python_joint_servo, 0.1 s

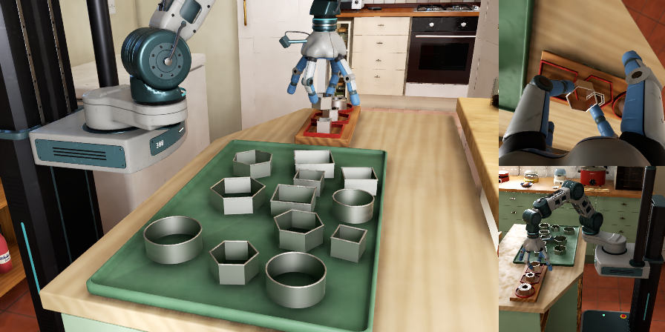R joints 22 -71 30 85 0 66 -15, 497 266 102, -1 -1 -100, 43 90 -1, 46, tips 0 -31 157, 98 0 155, 0 34 157, -98 0 155. Torso joints 582. Base. Camera 673 -891 383, -29 88 -38, 95 30 -3
arm.servo_j([0.388, -1.244, 0.521, 1.488, -0.006, 1.145, -0.261])
arm.gripper.move(0.046)
arm.move_thumb(0.000, -0.031, 0.157)
arm.move_index(0.098, 0.000, 0.155)
arm.move_middle(0.000, 0.034, 0.157)
arm.move_ring(-0.098, 0.000, 0.155)
torso.move(0.582)
base.move(0.000, 0.000, 0.000)

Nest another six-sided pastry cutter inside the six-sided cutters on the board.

arm.servo_j([0.298, -1.164, 0.592, 1.384, -0.001, 1.169, -0.193])
arm.gripper.move(0.032)
arm.move_thumb(0.000, -0.024, 0.155)
arm.move_middle(0.000, 0.022, 0.153)
